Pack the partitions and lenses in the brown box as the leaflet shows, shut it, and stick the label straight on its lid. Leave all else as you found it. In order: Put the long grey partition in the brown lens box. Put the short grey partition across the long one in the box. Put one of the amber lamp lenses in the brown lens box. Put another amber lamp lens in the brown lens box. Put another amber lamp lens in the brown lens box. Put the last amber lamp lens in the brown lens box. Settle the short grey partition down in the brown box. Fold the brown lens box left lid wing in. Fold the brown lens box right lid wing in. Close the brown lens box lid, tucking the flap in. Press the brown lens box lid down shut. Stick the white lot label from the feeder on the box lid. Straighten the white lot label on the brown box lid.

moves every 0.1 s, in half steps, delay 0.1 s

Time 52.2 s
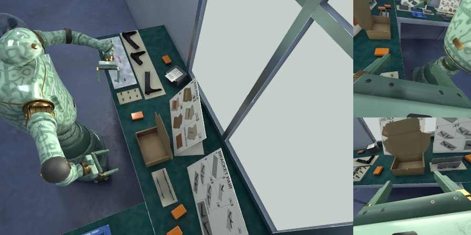C560 R442797347578544544551496414110e412704307 L419794473505549413400502496110e348771545

hold
L500508506509508482500
L500520515522520455500
L500526519529528438500
L500528521532532435500
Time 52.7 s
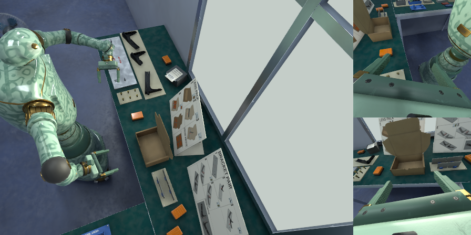C560 R442797347578544544551496414110e412704307 L419797475508557418403523507110e347771545

L501528523533534437500
L503526524533536439500
L501526525536538440500e481516493
L501524525538540442500e479516492
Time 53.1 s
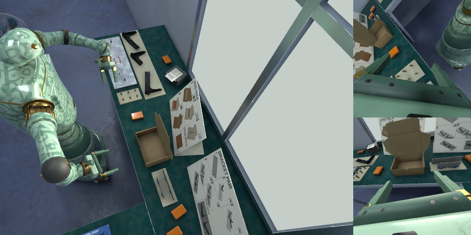C560 R442797347578544544551496414110e412704307 L420803480518569430430559540110e343773544

L501522525539542444500e479512494
L502520527539544446500e480508496
L500520527541546449500e480508498
L500518525541548451500
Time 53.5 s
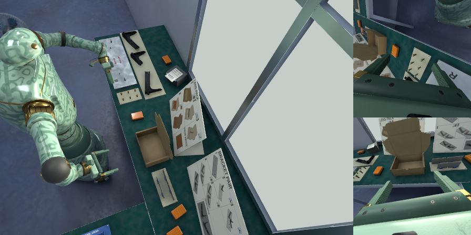C560 R442797347578544544551496414110e412704307 L420808486529578444476562574110e338776543

L501518525544548453500
L502516527546548454500
L501516529548550458500
L501514529548550460500
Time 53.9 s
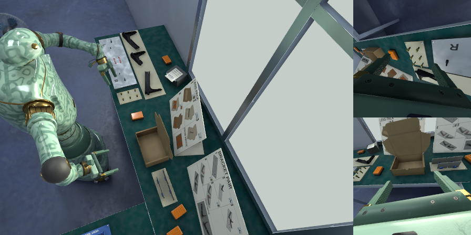C560 R442797347578544544551496414110e412704307 L421812491540582459525534591110e334777543

L500512527549550462500
L500510527549552463500
L501508529552552467500
L501508529553552469500
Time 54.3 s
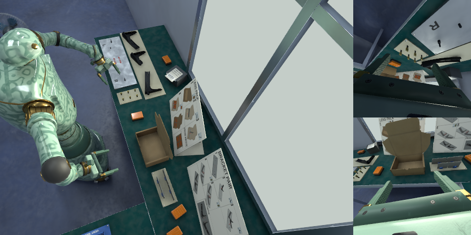C560 R442797347578544544551496414110e412704307 L421815498550582472563489577110e329776544

L500508527556552470500
L500506527556552472500
L498502528557552474500
L498502526557550476500
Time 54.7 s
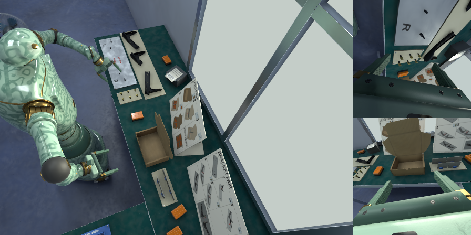C560 R442797347578544544551496414110e412704307 L421816504559579484578448535110e325774546

L500502525560550479500
L500500525561550481500
L498498526562550483500
L497498524564550484500
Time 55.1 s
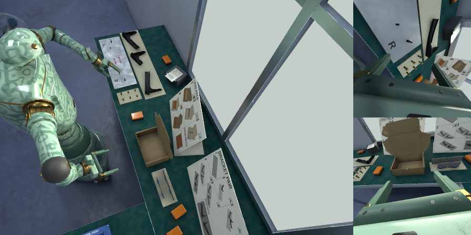C560 R442797347578544544551496414110e412704307 L421816509567574495571434477110e322769548

L499496523564548484500
L499496523565548486500
L496494522565546488500
L496494522566546490500
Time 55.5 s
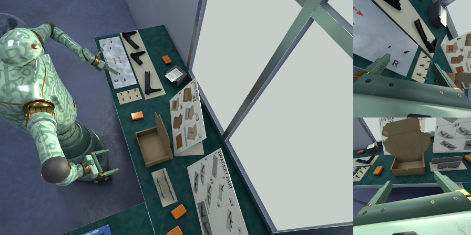C560 R442797347578544544551496414110e412704307 L421816514575566503546452425110e320765550

L498492520568546491500
L497492518569544493500
L496494514551532495500
L497498505522514497500
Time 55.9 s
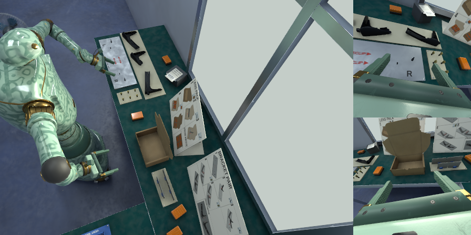C560 R442797347578544544551496414110e412704307 L420814518581559508514495401110e318761552

hold
L500500500
hold
B501500499
B504498495
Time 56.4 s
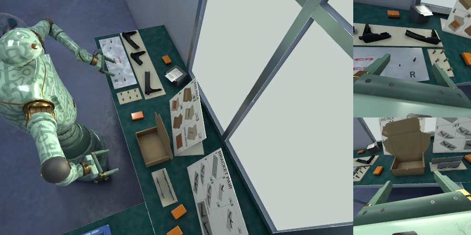C560 R442797347578544544551496414110e412704307 L420814519581557509511500401110e318760553

B509496491
B513495487
R502500499 B517494482
B521492478
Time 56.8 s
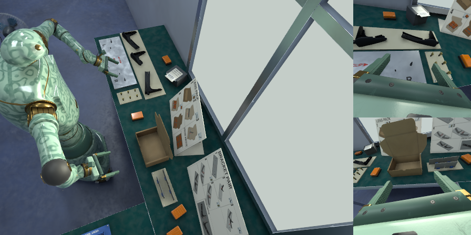C560 R444797344579544542548496413110e413704305 L428814516582557506508500400110e325760553

B524490475
B527489472
B529488469
B531487467
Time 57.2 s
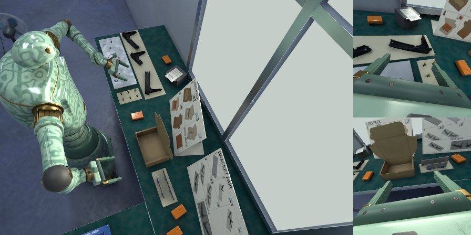C560 R449797335583544535541496409110e415704299 L447814508582557500500500400110e346760553

B533486465
B534485464
B534485464
B534486464
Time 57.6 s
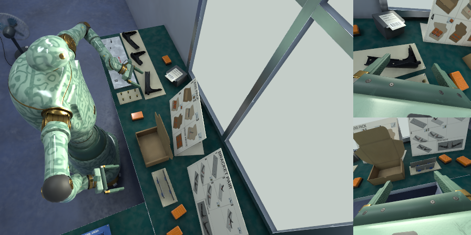C560 R455797323586544526531496405110e418704291 L471814496581558491489500401110e375760551

B533487465
B531487467
B529487469
B527489471
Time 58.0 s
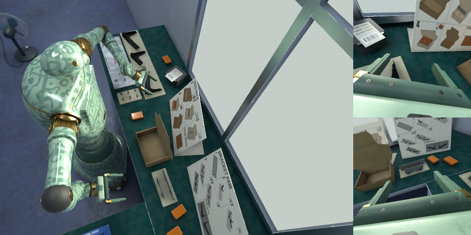C560 R460797311588544517521496402110e419704283 L493814481580558483479500402110e404760546

B525490474
B521491478
B517493482
B513495486
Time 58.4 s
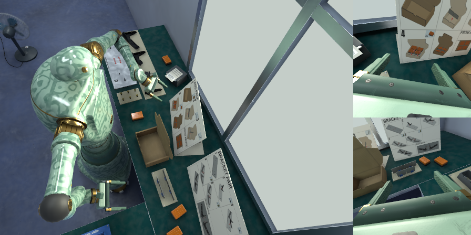C560 R462797302589544511514496401110e419704276 L508814469578558477472500404110e425760540

B509497491
B505498496
hold
hold
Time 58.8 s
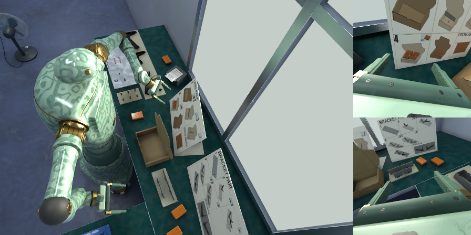C560 R463797299589544509512496401110e419704274 L513814465578558475469500405110e433760537

hold
hold
hold
hold
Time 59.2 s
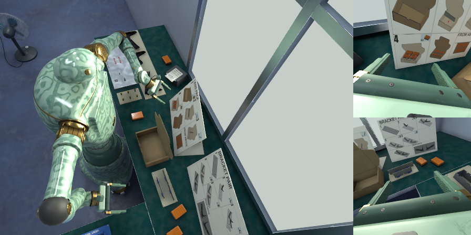C560 R463797299589544509512496401110e420704274 L513814465578558475469500405110e433760537

R500498503497496500500
R502498509493492498500
R503498513486488496500e487506498
R505498517482482495500e478504496
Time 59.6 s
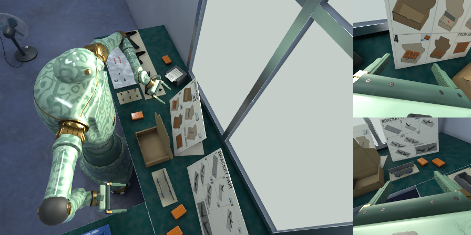C560 R463797300589544510516492402110e420704274 L513814465578558475469500405110e433760537

R504498523478476493500e475504496
R507498529474472491500e473504494
R508498533467468489500e475508496
R509498537461462486500e472512495
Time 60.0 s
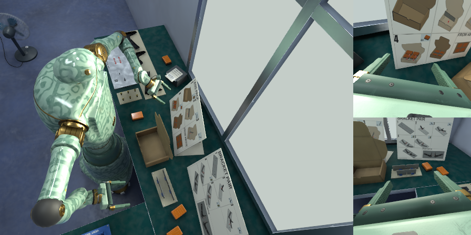C560 R465797307589541521535469412110e413705273 L513814465578557475469500405110e433760537

R510498545459458483500e469516495
R510500547453454480500e468518494
R510500553446450475500e472526495
R511502554441448469500e473530494
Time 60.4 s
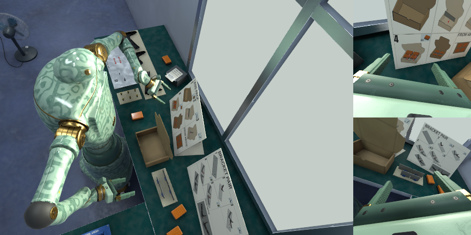C560 R467797315585539535552440439110e408708272 L513814465578557475469500405110e433760537

R512504556437444465500e473532494
R514504557433442461500e479534494
R514506557429440456500e485536495
R516506555427438450500e489542496
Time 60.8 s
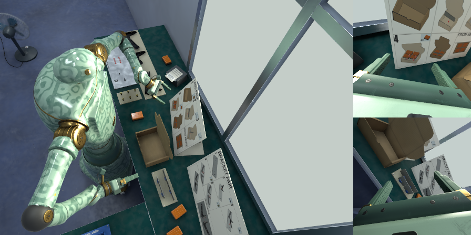C560 R470798329576537554539408508110e402717270 L513814465578557475469500405110e433760537

R518508551423436446500e497540497
R523510547419434441500e503542497
R529510541415434437500e510540496
R533510535413434432500e521532497
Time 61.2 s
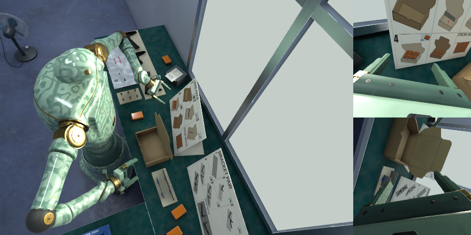C560 R475800339565542564489422562110e401724270 L513814465578558475469500405110e433760537

R538508525412434431500e527528500
R544506514411436429500e530524500
R552500505409438431500
R560494495406440431500
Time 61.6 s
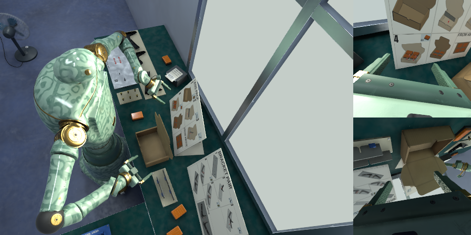C560 R484802343557553563429494570110e407731269 L513814465578557475469500405110e433760537

R567486486406442431500e537512499
R574474478406444433500e538500501
R575464471405450438500e544488501
R574454466406454442500e541484504
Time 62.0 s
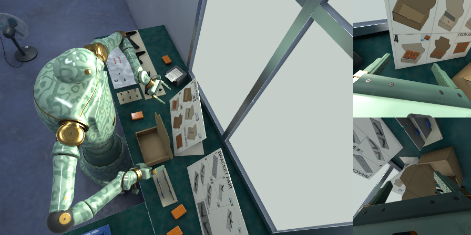C560 R499798340562562548425566511110e415733270 L513814465578557475469500405110e433760537

R576442462406458445500e535482504
R570436462410464449500e532476503
R565430461416470454500e528474505
R559424461420476458500e524476506
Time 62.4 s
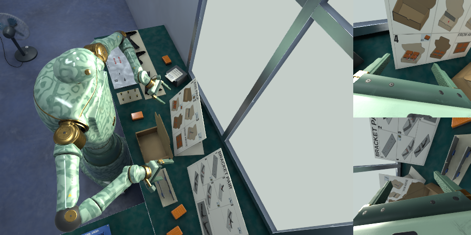C560 R515786332576560526463572441110e423729271 L513814465578558475469500405110e433760537

R553424464424482463500e522474504
R546424467431486467500e517478504
R537426470439490474500e514480504
R528432475448494477500e511478504
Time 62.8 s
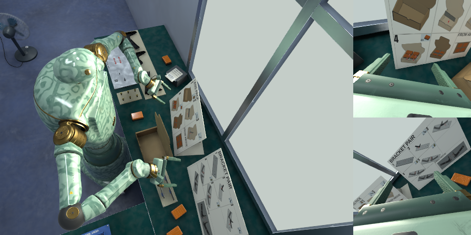C560 R526770324588548507488535407110e428724272 L513814465578558475469500405110e433760537

R521440479456496480500e508480503 Le500498500
R515452484465496485500e504482504
R512464489474498488500e505488503
R507476493483500493500
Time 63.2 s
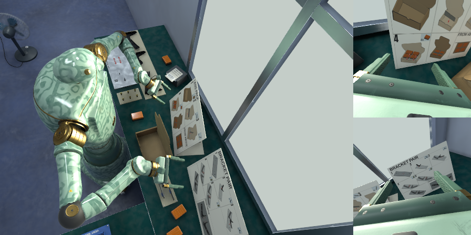C560 R531758320593537497495505400110e429719273 L513814465578558475469500405110e433760537

R502488496492500497500
hold
hold
hold
R494536505511518512500e531504508
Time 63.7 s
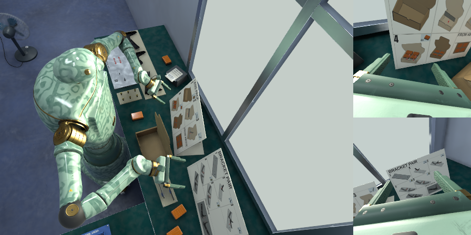C560 R532755319594534495495500400110e430718273 L513814465578557475469500405110e433760537

R487572509518534524489e560506519
R482588513521540530500
R482588513521540530480
R479588513521540530500
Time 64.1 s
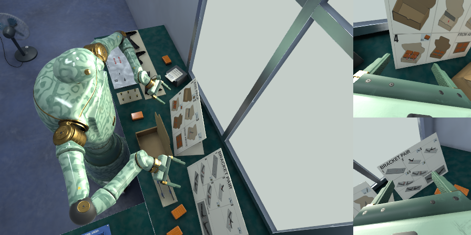C560 R529768321586548482475508404099e440719276 L513814465578558475469500405110e433760537

R479588513519540531489
R478586514519540531500
R479586516521540530489
R478584517520540528500e555510544
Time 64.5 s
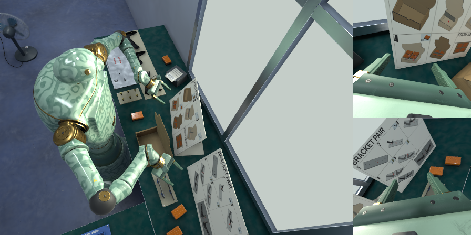C560 R525787323565569468445513418077e454721284 L513814465578558475469500405110e433760537

R478584517521540530490
R476582518521540530500
R476582518521540530478
R476580518521540530500
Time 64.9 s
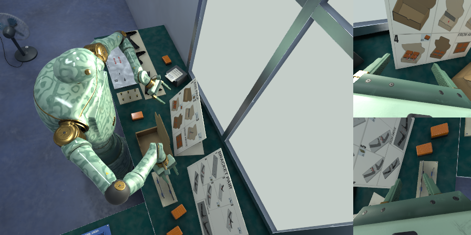C560 R520806327538585463420510440056e465725293 L513814465578558475469500405110e433760537

R479574519521536527500
R487546512512522516500
R494514505
hold
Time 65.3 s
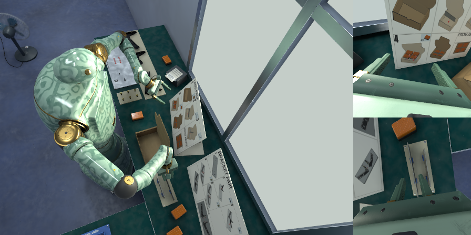C560 R516821330513594468407500463034e470732300 L513814465578558475469500405110e433760537

hold
hold
hold
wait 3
R500500497
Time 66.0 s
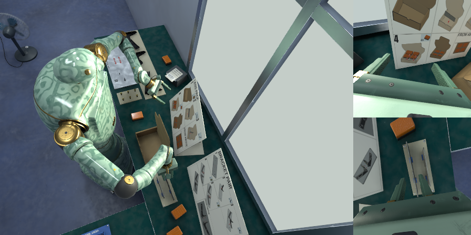C560 R516821331513594469407500463034e470732300 L513814465578558475469500405110e433760537

hold
hold
hold
R502528487
R506554476500502500500
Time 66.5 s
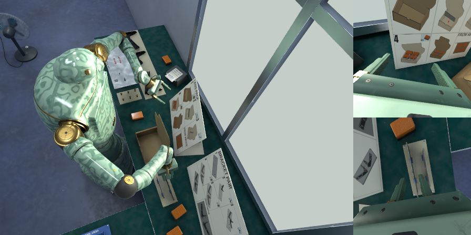C560 R516821330513594469407500463034e470732299 L513814465578558475469500405110e433760537

R506558476
R505548482
R504538486
R502530490
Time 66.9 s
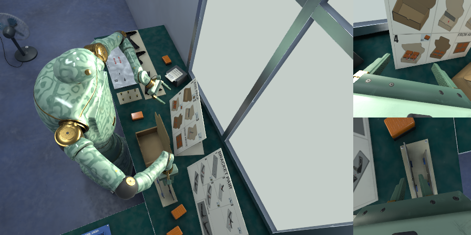C560 R518832326512594468407500464034e470739300 L513814465578558475469500405110e433760537

R502516493
R500506497
hold
R499498501500500500466
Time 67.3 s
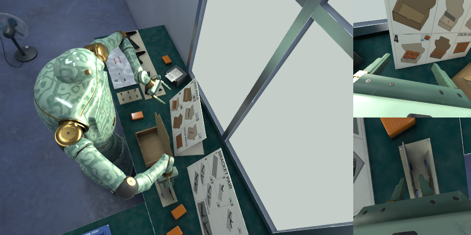C560 R518836324512594468407500464034e470741301 L513814465578558475469500405110e433760537

hold
hold
hold
hold
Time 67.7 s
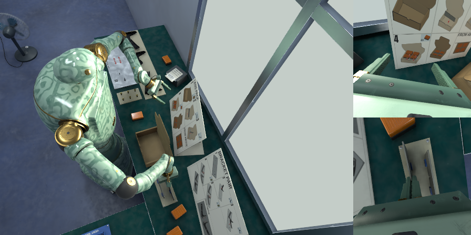C560 R518836324512594468407500464002e470741301 L513814465578558475469500405110e433760537

hold
R497468500
R493434498
R477412501e485442471
R461406508e479436470
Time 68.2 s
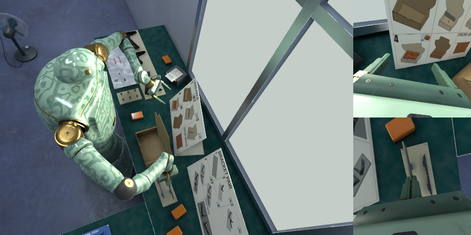C560 R517827324513594469407500464002e468737298 L513814465578557475469500405110e433760537

R454408517e478440472
R450416528e484448482
R449438545e501458504
R454456562
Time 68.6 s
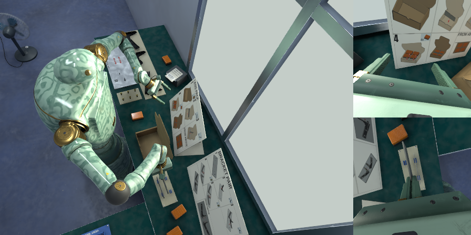C560 R507808329513594469407501464002e464725293 L513814465578558475469500405110e433760537

R455476579
R456488589
R457494597
R458498601
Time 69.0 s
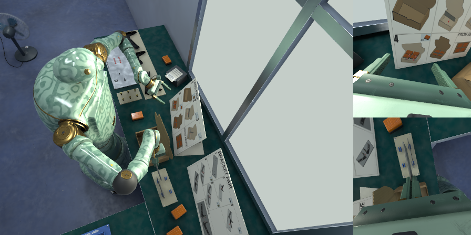C560 R498803347512594468407500464002e470719301 L513814465578558475469500405110e433760537

R463506600
R470514596
R480526589
R492538582
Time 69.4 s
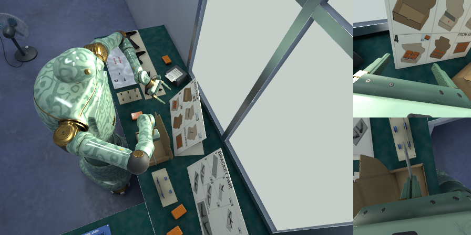C560 R491805368513594468407500464002e481718320 L513814465578558475469500405110e433760537

R505556575
R514566565
R512546538
hold
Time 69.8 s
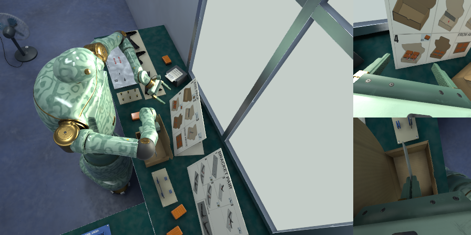C560 R492817383512594468407499464002e486727337 L513814465578558475469500405110e433760537

R501500499
hold
hold
hold
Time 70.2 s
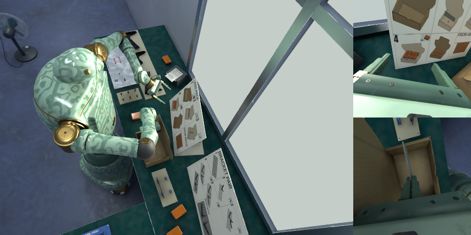C560 R492818384512594469407500464002e486729339 L513814465578557475469500405110e433760537

hold
hold
R502530496
R505560493
R503574495
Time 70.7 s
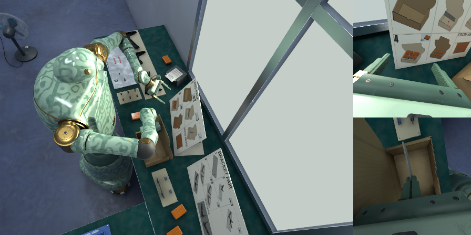C560 R493821383512594468407500464002e486731339 L513814465578557475469500405110e433760537

R503570497
R500552497
R499532499
R499516501
